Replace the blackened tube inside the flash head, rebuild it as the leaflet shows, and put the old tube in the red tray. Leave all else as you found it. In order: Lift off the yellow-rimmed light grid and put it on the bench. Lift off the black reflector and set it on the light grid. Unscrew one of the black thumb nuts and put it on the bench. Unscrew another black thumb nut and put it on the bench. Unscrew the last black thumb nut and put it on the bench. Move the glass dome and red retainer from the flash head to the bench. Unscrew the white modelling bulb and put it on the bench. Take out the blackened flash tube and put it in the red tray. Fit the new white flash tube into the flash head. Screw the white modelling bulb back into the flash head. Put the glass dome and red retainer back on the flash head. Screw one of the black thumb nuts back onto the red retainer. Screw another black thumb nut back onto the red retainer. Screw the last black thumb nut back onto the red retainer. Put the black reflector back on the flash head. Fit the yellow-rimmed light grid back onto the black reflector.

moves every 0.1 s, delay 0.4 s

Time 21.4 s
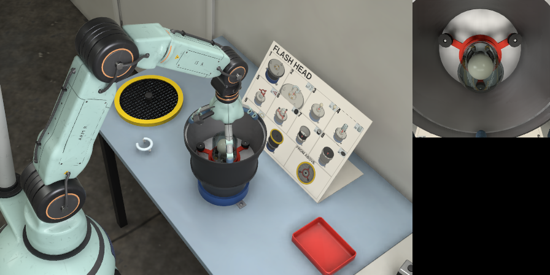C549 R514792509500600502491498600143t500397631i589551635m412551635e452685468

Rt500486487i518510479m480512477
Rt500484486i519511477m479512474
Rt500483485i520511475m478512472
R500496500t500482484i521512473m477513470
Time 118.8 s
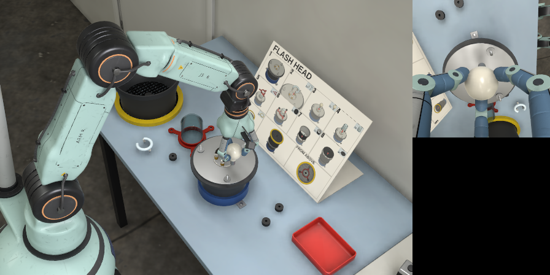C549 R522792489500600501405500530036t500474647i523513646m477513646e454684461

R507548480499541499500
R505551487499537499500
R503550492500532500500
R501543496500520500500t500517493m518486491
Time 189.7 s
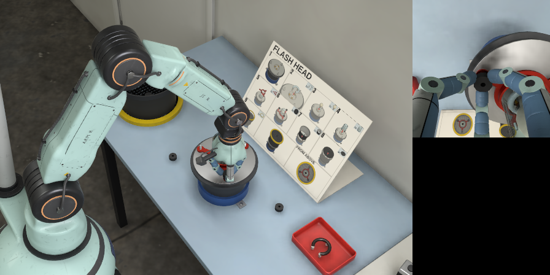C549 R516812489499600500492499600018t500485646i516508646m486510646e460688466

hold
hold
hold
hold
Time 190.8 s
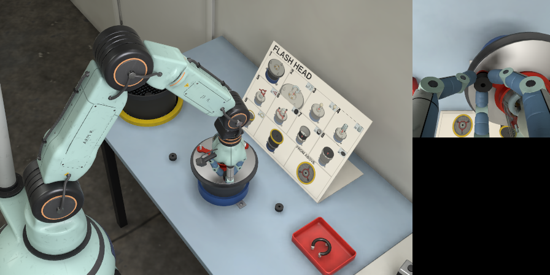C549 R516812489500600501492499600021t500484647i517510646m484511647e460688465

R495501487500499499500
R498501486
R506501493m503496498
R512501506m506495498
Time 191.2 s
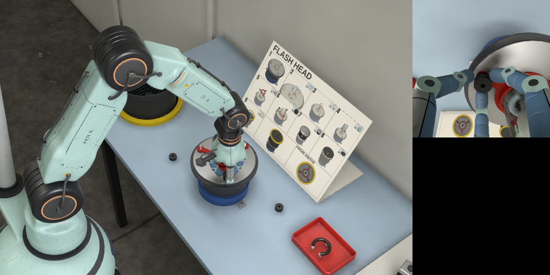C549 R516812489499600500492499600026t500481647i519510646m482512647e459688465

R515500517t500498500m504497498
R510500521m501499500
R501500517t500499500i491507499
R491501511i487506498
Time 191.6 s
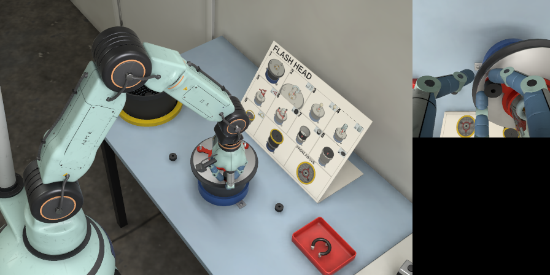C549 R517812486500600500491499600026t500481647i520507646m481511646e460689464

R481500504i490502497
R478501498i497500499
R485500494t500507497i501499500
R496500488t500507497i502499501
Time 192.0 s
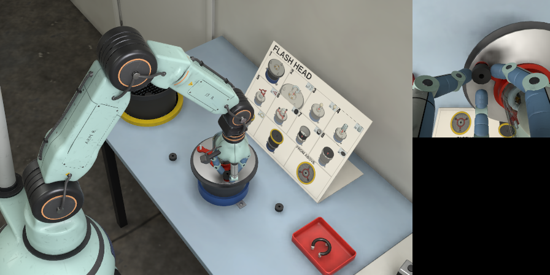C549 R518812492500600500491500600029t500476648i519510646m482511646e461689467

R507500480t500502499
R512501481t500499501m502495499
R514501490m503490498
R514501503m507487497
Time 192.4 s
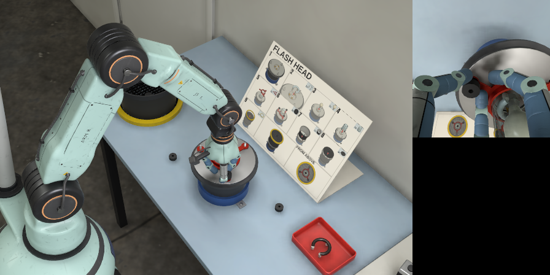C549 R512812490501600501491500600027t500480646i517509645m481515647e457687465

R514500516499500500500m505490497
R510500520m500497500
R501501516i493504499m498500501
R491501510i488504498
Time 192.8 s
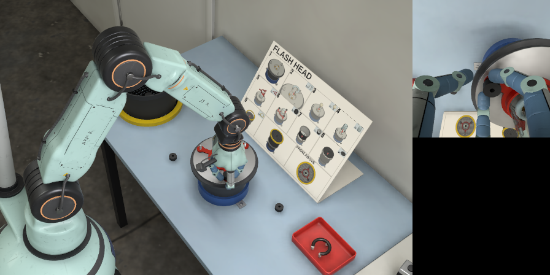C549 R517813486500600501491499600027t500479647i520508646m483513646e460689465

R481500504i489502497
R478500499i495502499
R485500494t500507497i499501500m500501500
R496500487t500507497i502500501
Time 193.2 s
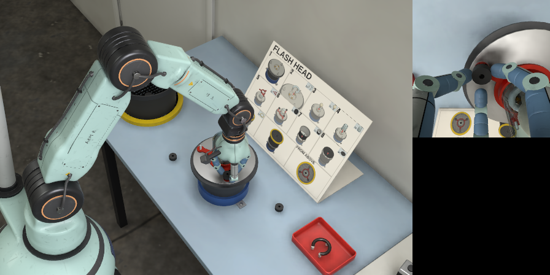C549 R518812492500600500491500600028t500476648i520508646m483510646e461690467

R506500479t500503499
R512501481t500500501
R514501490m502489498
R514501503m505485497
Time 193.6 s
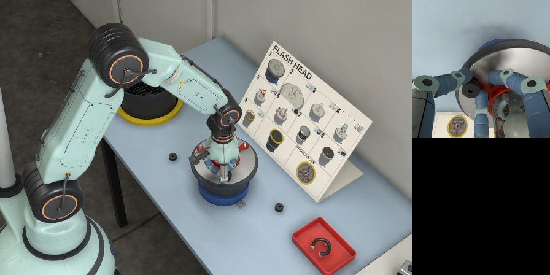C549 R512812490501600500491500600027t500480646i516510646m482516647e457687466

R515500516t500499500m506489497
R510500520m501496500
R500501516i491505499m499500501
R491501511i487505498
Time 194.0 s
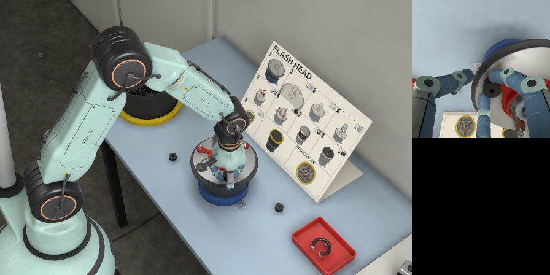C549 R517813486500600500491500600027t500480647i520509647m483513646e460689465

R481500504i489501497
R478500499t500504499i497500499m499501500
R485500494t500507498i501499500
R496500487t500507498
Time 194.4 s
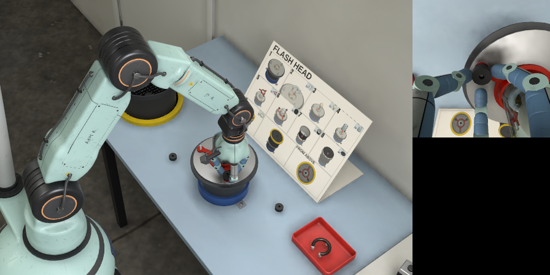C549 R518813492500600500491500600028t500476648i519510647m484510646e461690467

R507500479t500502499
R512501481t500499500
R514501490m501487498
R515501502m505484497
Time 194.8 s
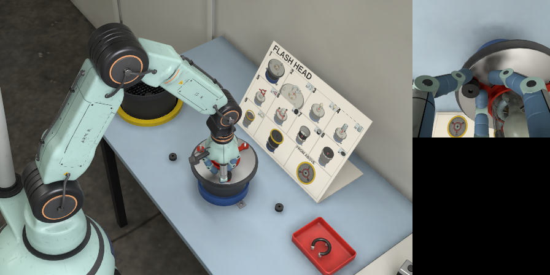C549 R512813490501600500491500600026t500480646i517509646m482515647e457687466

R515500516m506489497
R510500521m501498500
R500501517i493504499m499501500
R491501511i488505499m499503501
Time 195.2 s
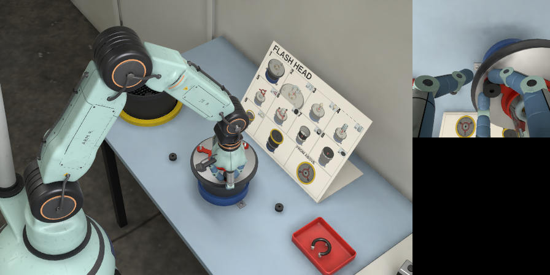C549 R517813486500600500491500600027t500479646i520508646m482512646e460689465

R481500504i490502498
R478500498t500504499i496502500
R484500494t500507498i499501500
R493500493t500506498i501500500
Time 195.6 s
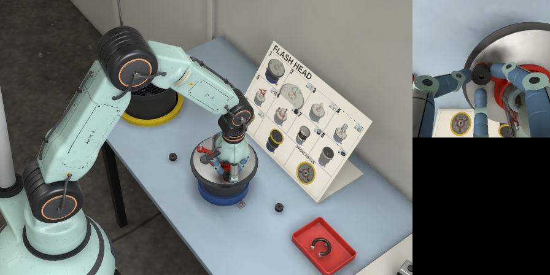C549 R518813492501600500491500600028t500476647i520508646m483510646e461690467

Rt500502499
Rt500499500i501500500
Rm502496498
Rm502495498
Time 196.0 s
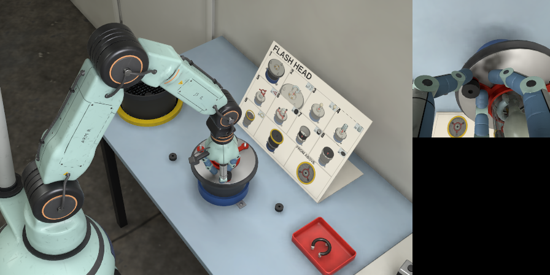C549 R511813491501600500491500600026t500480646i517510646m481513647e457687466

R503501493m503494498
R508501483
R512501482m503491498
R514501490m502483498
R515501502m504479497
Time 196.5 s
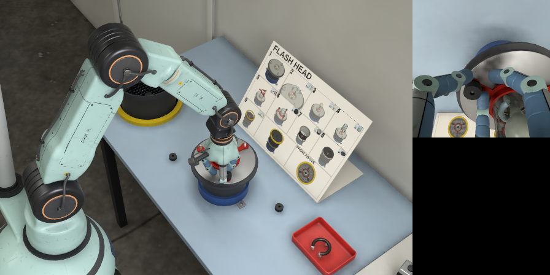C549 R512813490501600500491500600028t500479646i517509646m482517647e457687465

R514500515m506487496
R510500520m501500500
R501501517i491505499m499505501
R491501511i487505498m498506502
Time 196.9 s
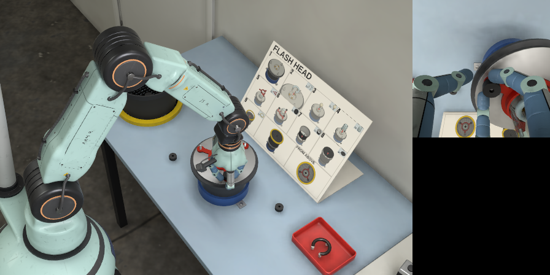C549 R517813486500600500491500600026t500479646i520508646m483508646e461689465

R481500504i490501497
R477500498t500504499i497500499m499502501
R484500494t500508498i501500500
R496500487t500507498
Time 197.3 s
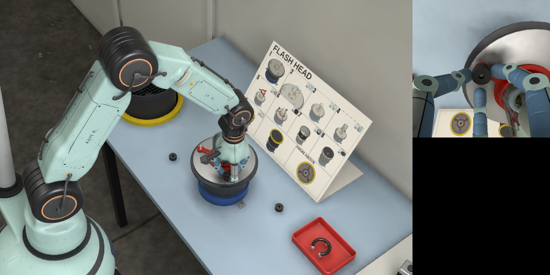C549 R518813492500600500491500600027t500476647i519510646m484509645e461690467

R507500479t500501500i502500501
R513501481m501495499
R515501490m501489498
R515501502t500499500m504484497
